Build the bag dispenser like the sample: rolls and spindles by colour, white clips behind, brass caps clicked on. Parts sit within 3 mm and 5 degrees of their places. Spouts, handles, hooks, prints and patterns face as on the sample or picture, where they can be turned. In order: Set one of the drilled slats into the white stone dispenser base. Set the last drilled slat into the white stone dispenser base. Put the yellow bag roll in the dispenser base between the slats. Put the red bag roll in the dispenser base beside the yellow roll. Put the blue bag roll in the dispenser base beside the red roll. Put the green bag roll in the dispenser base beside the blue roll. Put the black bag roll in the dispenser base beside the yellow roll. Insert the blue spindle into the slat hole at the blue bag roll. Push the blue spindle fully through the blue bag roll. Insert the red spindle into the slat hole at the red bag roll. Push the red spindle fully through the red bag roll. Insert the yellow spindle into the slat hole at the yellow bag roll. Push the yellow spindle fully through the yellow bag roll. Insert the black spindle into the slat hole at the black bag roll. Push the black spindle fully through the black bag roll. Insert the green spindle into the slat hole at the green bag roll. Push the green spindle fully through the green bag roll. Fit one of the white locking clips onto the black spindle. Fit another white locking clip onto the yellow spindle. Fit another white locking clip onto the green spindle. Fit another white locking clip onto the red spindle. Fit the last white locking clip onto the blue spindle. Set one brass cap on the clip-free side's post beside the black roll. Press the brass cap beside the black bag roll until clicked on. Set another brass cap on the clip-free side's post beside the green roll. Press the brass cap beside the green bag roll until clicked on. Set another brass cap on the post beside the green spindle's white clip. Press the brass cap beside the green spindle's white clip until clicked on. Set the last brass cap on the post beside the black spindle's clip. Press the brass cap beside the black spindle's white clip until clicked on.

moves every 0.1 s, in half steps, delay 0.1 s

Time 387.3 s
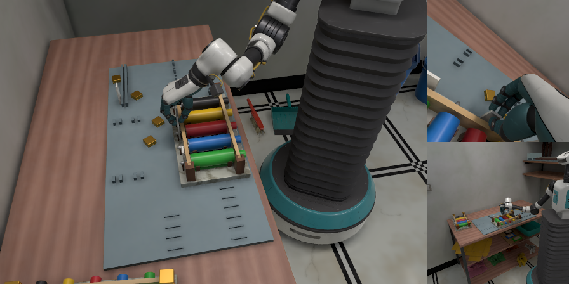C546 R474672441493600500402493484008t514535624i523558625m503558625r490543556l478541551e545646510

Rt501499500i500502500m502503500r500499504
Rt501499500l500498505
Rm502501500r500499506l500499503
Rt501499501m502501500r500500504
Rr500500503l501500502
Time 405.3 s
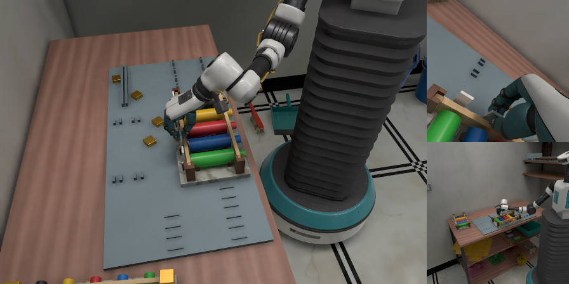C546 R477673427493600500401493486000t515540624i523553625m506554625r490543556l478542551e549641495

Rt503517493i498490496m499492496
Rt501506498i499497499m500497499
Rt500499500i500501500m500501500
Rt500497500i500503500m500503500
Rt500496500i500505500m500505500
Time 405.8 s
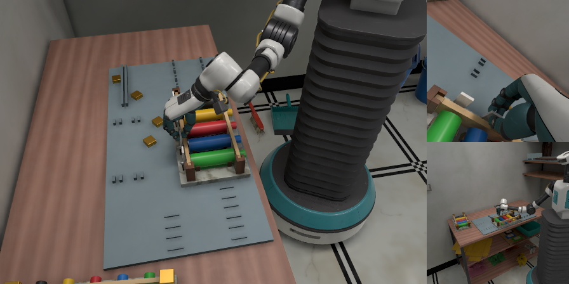C546 R477672426493600501401494486004t514537624i523555625m506556625r490543556l478542551e549641495

hold
Ri500504500m500503500r500499502l500499501
Rr500497503l500498504
Rt501499500m500501500r500497504l500499503
Rr500499506l501499505
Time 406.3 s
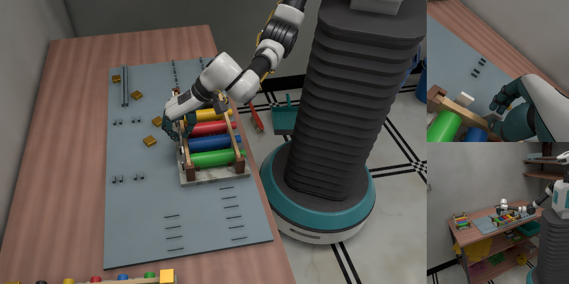C546 R477672426494600501401494486011t514534624i523560625m506560625r490541558l478540553e549641495

Rr500500505
Rr500499503l500500503
Rr500500502l500500502
Rr500500502l500500502
R500484506500498500500t500488500i500512500m500512500
R495464512500494500500
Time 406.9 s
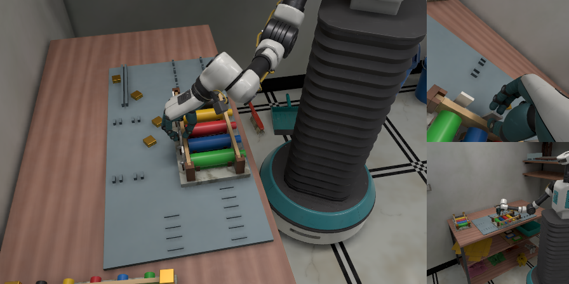C546 R477672426494600501401494486013t515533624i523561625m506561625r490540565l478540559e549641496

R481454534500484500500m500509500l501499501
R463458561500470497500
R447474586500458494500
R439488598500452494500
R439508598501450496500
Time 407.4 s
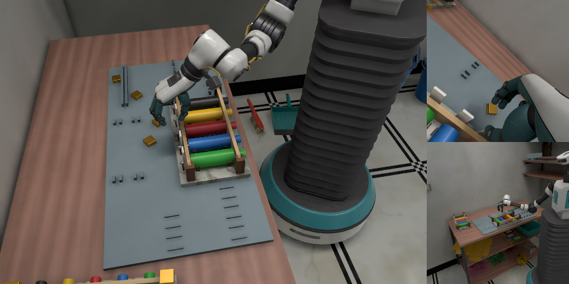C546 R468665440496600499407496463036t515522624i523572625m506572625r490540566l479539560e534642517

R443526594502452494500
R453546579502460494500
R466564558501470496500
R480570536500480497500
R493560518
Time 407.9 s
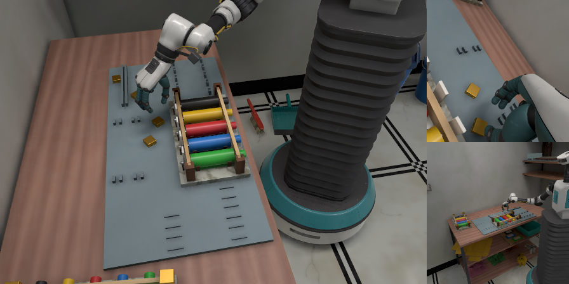C546 R456678460500600500426500433036t515522624i523572625m506572625r490540566l479539560e522634541

R500538506
hold
R502502501
hold
hold
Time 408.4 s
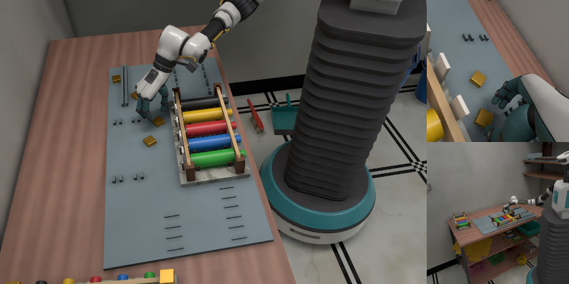C546 R455683461500600500427500432036t515522624i523572625m506572625r490540566l479539560e523636541

R504506498
R507516498
R507528498
R506530500499498502500
R504524501
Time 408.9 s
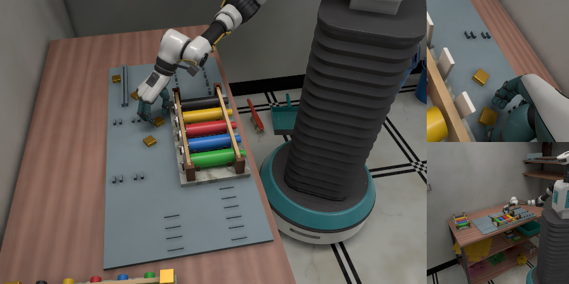C546 R456688460500600500427500432036t515522624i523572625m506572625r490540566l479539560e525638539

R503512500t500505500i500495500m500495500
R502504501
R503500500i500495500m500495500
R503500500t500500501i500495500m500495500
Rt500503499i500498499m500498499
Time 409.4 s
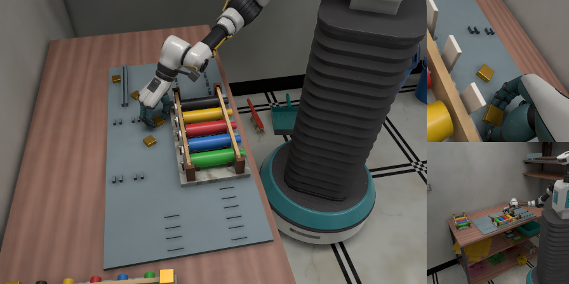C546 R456691460500600499427499431028t515524624i523567626m506567626r490540566l479539560e526639539

Rt501514496i500495498m500495497r500501498l500500498
Rt502525492i499492497m499492496r500500497l500500497
Rt502525492i499489497m499489496l501500497
Ri498488497r500500497l501500497
Rr500500497
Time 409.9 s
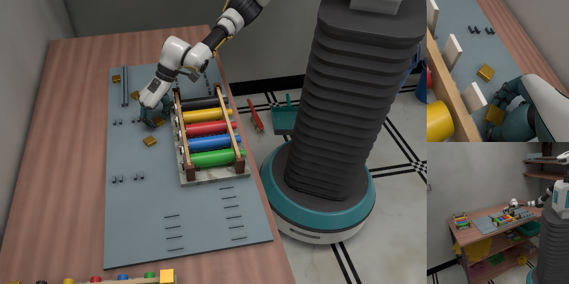C546 R456691460500600499427499431024t515527624i524567625m506567625r490540563l479539557e526639539

R502484501r500500497l500500498
R502462501r500500497l500500498
R506432502
R512408505501502498500r500501497l500501498
R522394511503508500500
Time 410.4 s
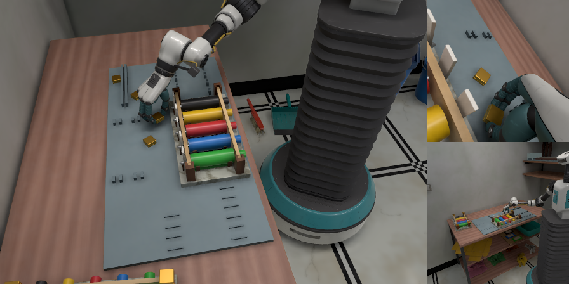C546 R457680461500600499427500432024t515527624i523566625m506566625r491540558l479539553e522635543

R535394517503512500500
R555412528503518500500r499501499l500501499
R575436538504526498500
R591466547504532498500
R597496549504534498500r500502499l500501499
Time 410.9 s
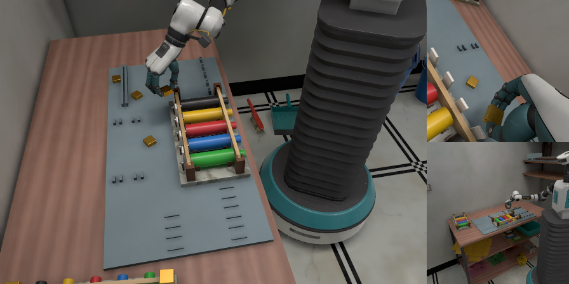C546 R469662467500600502417501444024t515527624i523566625m506566625r490541557l479541552e515621559

R599518551504534498500
R597530549504536495500
R594532547504534495500
R585530542505532497500
R572524536504526498500
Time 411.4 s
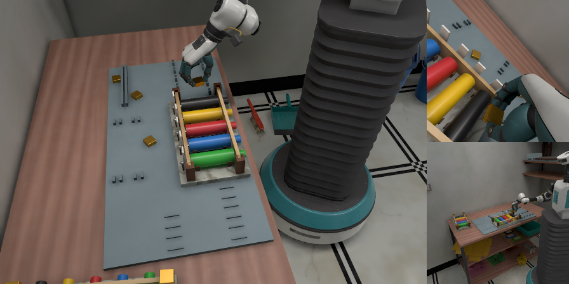C546 R494667481502600504404504473024t515527624i523566625m506566625r490543556l478542551e529635564

R554520526504520498500
R534512516504512498500
R516506506
R506500500
hold
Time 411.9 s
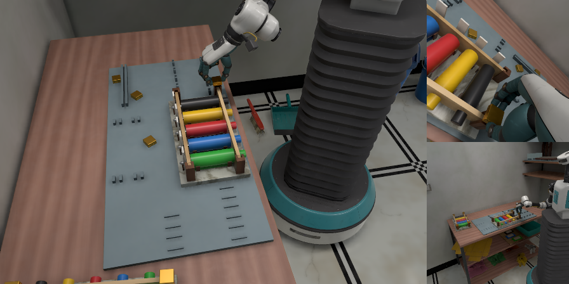C546 R502670485504600506402505482024t515527624i523566625m506566625r490543556l478542551e541645562

hold
hold
hold
R504498495
R502500494
hold
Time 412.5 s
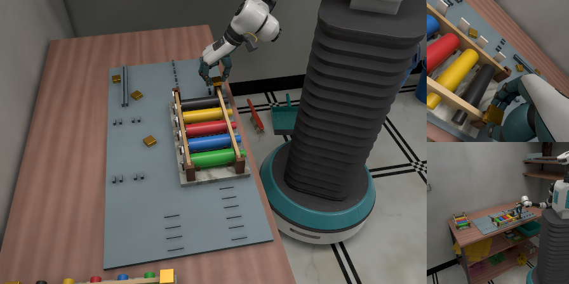C546 R502671484504600506402505482024t515527624i523566625m506566625r490543556l478542551e541645561

hold
hold
R501504498500500497500
R500508500500500494500
R500510500501500496500
R501508498
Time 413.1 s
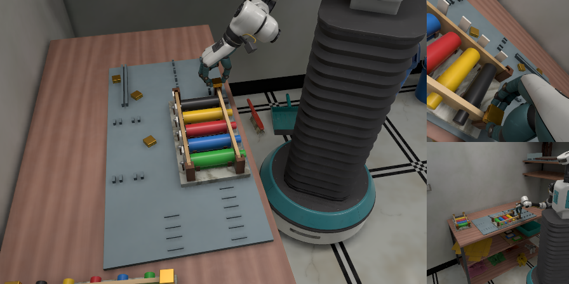C546 R502672485506600506402508482024t515527624i523566625m506566625r490543556l478542551e540644562

R504506498
R506502502
R506500505
R506500505
R505500504495500503500
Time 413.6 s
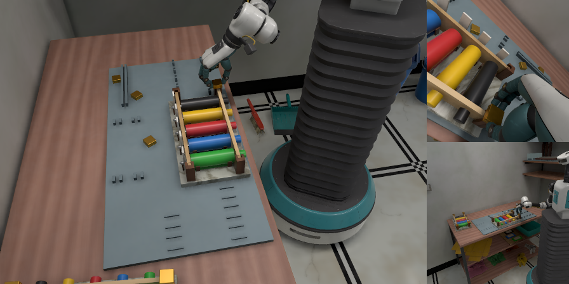C546 R502673485507600506402508482024t515527624i523567625m506566625r490543556l478542551e540644563

R504500501490500505500
R504502501488500508500
R503504500488500508500
hold
hold
